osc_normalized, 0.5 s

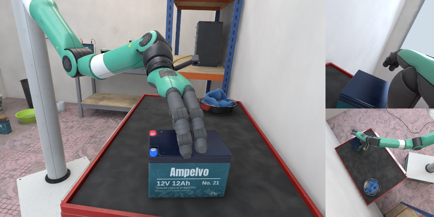R 933 115 97, 43 -6 -90, 75 -54 39, 119, tips 21 -33 141, 30 144 144, 6 145 145. Camera 1173 -140 301, -73 58 -36, 61 79 4

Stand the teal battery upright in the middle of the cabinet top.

[0.056, -0.038, -0.137, 0.000, 0.000, 0.000, -1.00, 0.002, 0.009, 0.010, 0.000, 0.000, 0.000, 0.000, 0.000, 0.000]
